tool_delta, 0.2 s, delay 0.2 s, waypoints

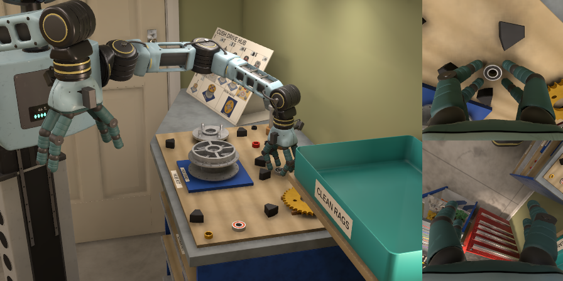R -227 413 876, 0 100 0, 72 0 70, 112, tips 19 -66 131, 19 66 131, -19 66 131, -19 -66 131. L 209 755 1478, 0 100 0, 69 0 -73, 32, tips 19 24 131, 19 -24 131, -19 -24 131, -19 25 131. Base. Camera 785, 0 41 91, 100 0 0

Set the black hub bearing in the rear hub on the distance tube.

R500500500500500500500 L499499507500500500499t500499500i500500500m500502499r500499499 B500500500
